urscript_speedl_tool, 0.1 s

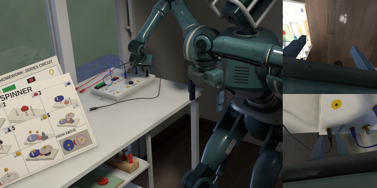R -25 764 1966, 18 78 60, -95 -1 30, 27. L 174 608 1245, 0 100 0, 63 0 -78, 110. Base. Camera 1615, -3 41 91, 100 6 0

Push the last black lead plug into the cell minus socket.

speedl(in_tool([-0.031, 0.018, -0.176, -0.04, -0.04, 0.14]), a=5) # right
rq_move(192) # right
speedl(in_tool([0.000, 0.000, 0.000, 0.00, 0.00, 0.00]), a=5) # left
rq_move(0) # left
set_base([0.000, 0.000, 0.00])
